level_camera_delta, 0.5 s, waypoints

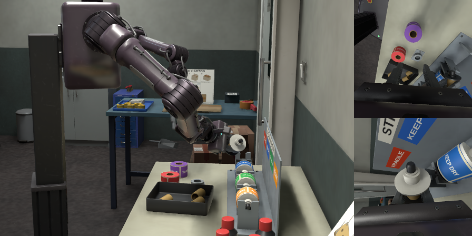R 218 463 1727, 72 46 52, -12 82 -55, 31. L 19 407 1804, 9 94 -32, 97 -1 24, 48. Base. Camera 614, 0 20 98, 100 0 0

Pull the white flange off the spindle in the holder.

R470505482475473476492 L500500500 B500500500
